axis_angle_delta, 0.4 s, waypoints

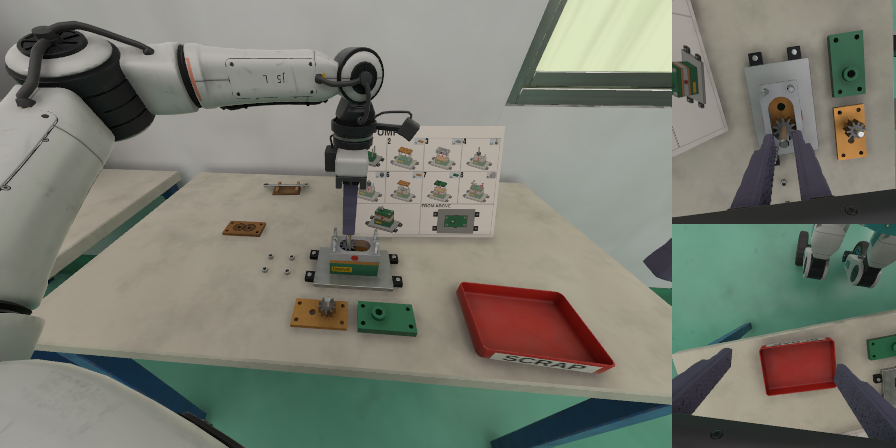R 400 -259 273, 0 1 -100, 0 100 1, 128. L 495 157 140, 0 0 -100, -94 -33 0, 22. Base. Head 24 38. Camera 149 35 430, 72 32 -62, 40 -92 0

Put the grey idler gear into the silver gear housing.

right position: 0.0 0.0 0.0
left position: -2.5 -0.2 2.6; rotation: 0.49 -0.43 -0.76 0.1
base: 0.0 0.0 0.0
head: -0.1 -0.1
